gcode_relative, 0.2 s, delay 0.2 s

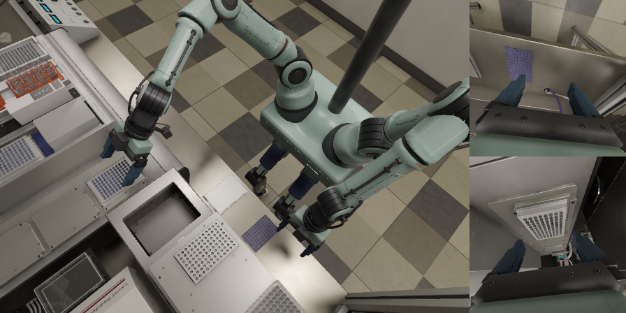R 566 -232 995, 67 0 -75, 0 100 0, 94. L 305 211 875, 28 0 -96, 0 100 0, 84. Camera 582 175 1698, -35 -29 -89, -74 66 7

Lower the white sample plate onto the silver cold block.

T1 G91 G1 X7.2 Y0.4 Z-9.7
